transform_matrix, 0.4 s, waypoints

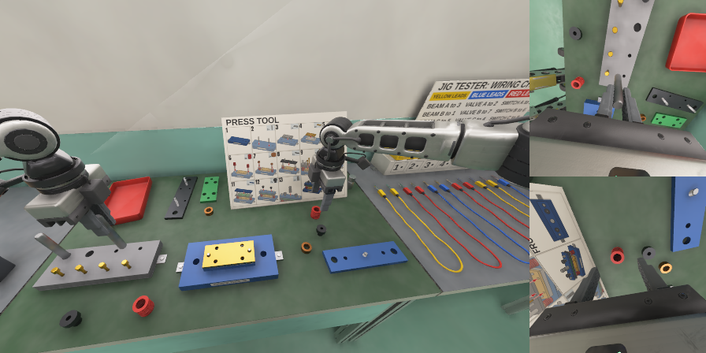R 493 -213 86, 0 0 -100, -100 -2 0, 68. L 395 305 155, 0 1 -100, 100 2 0, 15. Base. Camera 126 -9 477, 78 -8 -62, -10 -99 0
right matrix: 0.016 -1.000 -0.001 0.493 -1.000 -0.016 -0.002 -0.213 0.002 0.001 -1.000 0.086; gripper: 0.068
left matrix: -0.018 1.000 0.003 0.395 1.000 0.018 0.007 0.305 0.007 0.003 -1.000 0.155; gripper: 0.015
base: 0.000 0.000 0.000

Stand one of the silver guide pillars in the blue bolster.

right matrix: 0.016 -1.000 0.000 0.493 -1.000 -0.016 -0.002 -0.213 0.002 0.000 -1.000 0.086
left matrix: -0.018 1.000 0.000 0.371 1.000 0.018 0.002 0.171 0.002 0.000 -1.000 0.138; gripper: 0.000
